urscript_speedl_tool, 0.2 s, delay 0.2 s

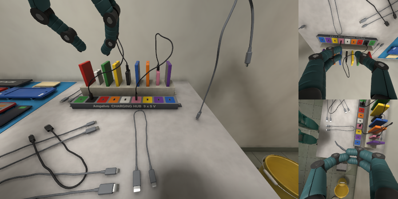R 165 -64 263, -42 91 1, -17 -9 98, 0, tips 0 -6 130, 12 3 131, -12 4 131. L -103 14 210, 0 91 42, -100 1 -1, 31, tips 0 25 145, 12 -23 147, -12 -24 147. Base. Head 0 33. Camera 259, 0 54 84, 100 0 0

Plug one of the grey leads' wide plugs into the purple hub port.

speedl(in_tool([0.146, 0.152, 0.052, -0.29, 0.28, -1.77]), a=5) # right
rq_move(255) # right
set_thumb([0.000, 0.000, 0.000]) # right
set_index([0.000, 0.000, 0.000]) # right
set_middle([0.000, 0.000, 0.000]) # right
speedl(in_tool([0.000, 0.000, 0.000, 0.00, 0.00, 0.00]), a=5) # left
rq_move(191) # left
set_thumb([0.000, 0.000, 0.000]) # left
set_index([0.000, 0.000, 0.000]) # left
set_middle([0.000, 0.000, 0.000]) # left
set_base([0.000, 0.000, 0.00])
set_head([0.00, 0.00])
